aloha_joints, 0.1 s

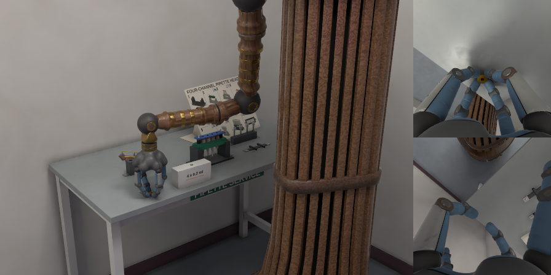R joints 59 -12 -57 120 -11 -113 -32, 470 -205 169, 0 -1 -100, 91 42 0, 32, tips 0 -25 163, 146 0 157, 0 26 163, -146 0 157. L joints -31 21 130 104 -16 -90 103, 141 609 20, -1 0 -100, 91 41 -1, 21, tips 0 21 180, 20 0 180, 0 -19 180, -21 0 180. Torso joints 590. Base. Camera -1631 800 909, 91 -21 -35, -23 -97 -1
[-0.538, 0.358, 2.268, 1.815, -0.276, -1.575, 1.805, 0.11, 0.000, 0.021, 0.180, 0.020, 0.000, 0.180, 0.000, -0.019, 0.180, -0.021, 0.000, 0.180, 1.034, -0.204, -0.999, 2.099, -0.193, -1.977, -0.555, 0.16, 0.000, -0.025, 0.163, 0.146, 0.000, 0.157, 0.000, 0.026, 0.163, -0.146, 0.000, 0.157, 0.590, 0.000, 0.000, 0.000]

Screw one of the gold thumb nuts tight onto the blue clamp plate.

[-0.538, 0.358, 2.268, 1.810, -0.275, -1.573, 1.805, 0.02, 0.000, 0.011, 0.174, 0.005, 0.000, 0.171, 0.000, -0.004, 0.171, -0.006, 0.000, 0.171, 1.034, -0.204, -1.000, 2.100, -0.193, -1.978, -0.554, 0.16, 0.000, -0.025, 0.163, 0.145, 0.000, 0.158, 0.000, 0.026, 0.163, -0.147, 0.000, 0.157, 0.590, 0.000, 0.000, 0.000]
